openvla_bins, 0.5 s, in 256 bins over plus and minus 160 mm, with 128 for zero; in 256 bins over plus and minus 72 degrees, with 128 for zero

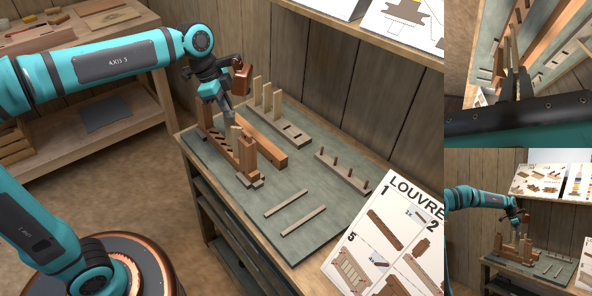R 22 -99 889, 42 72 56, 30 -69 66, 7. Base. Camera 771, -9 -71 -70

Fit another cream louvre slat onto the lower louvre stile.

128 129 129 128 129 128 0 128 128 128
